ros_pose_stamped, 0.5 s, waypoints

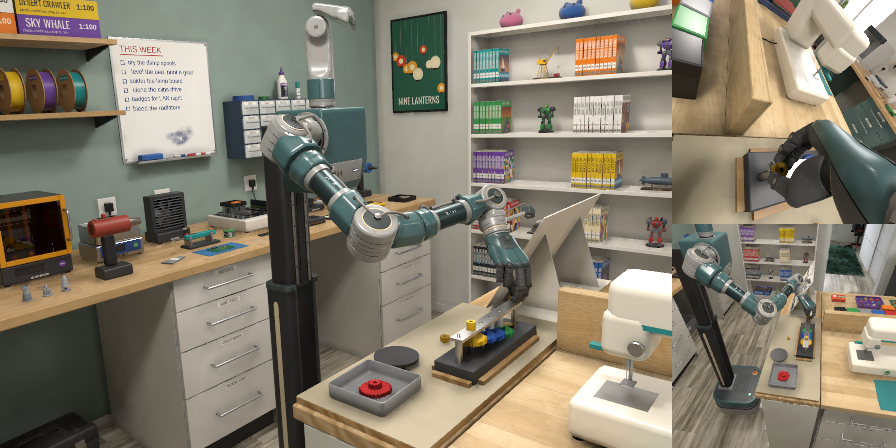R 563 18 114, -1 0 -100, 78 -63 -1, 11, tips 20 34 124, 23 60 125, 6 60 125, -10 43 56, -22 42 51. Base. Camera 990 -1193 550, -59 78 -20, 80 60 -5
pose: {position: {x: 0.5632, y: 0.0184, z: 0.1143}, orientation: {x: -0.903, y: -0.429, z: 0.005, w: 0.001}}
gripper: {position: 0.0111}
thumb: {thumb_x: 0.0204, thumb_y: 0.0343, thumb_z: 0.1236}
index: {index_x: 0.0231, index_y: 0.0604, index_z: 0.1245}
middle: {middle_x: 0.0057, middle_y: 0.0604, middle_z: 0.1246}
ring: {ring_x: -0.0099, ring_y: 0.0430, ring_z: 0.0556}
little: {little_x: -0.0217, little_y: 0.0416, little_z: 0.0508}
base: {forward: 0.0000, left: 0.0000, turn_left: 0.000}

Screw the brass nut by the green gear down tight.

pose: {position: {x: 0.5644, y: 0.0170, z: 0.1148}, orientation: {x: -0.904, y: -0.427, z: 0.004, w: 0.001}}
gripper: {position: 0.0202}
thumb: {thumb_x: 0.0199, thumb_y: 0.0279, thumb_z: 0.1232}
index: {index_x: 0.0232, index_y: 0.0660, index_z: 0.1248}
middle: {middle_x: 0.0054, middle_y: 0.0659, middle_z: 0.1247}
ring: {ring_x: -0.0100, ring_y: 0.0428, ring_z: 0.0555}
little: {little_x: -0.0210, little_y: 0.0408, little_z: 0.0515}
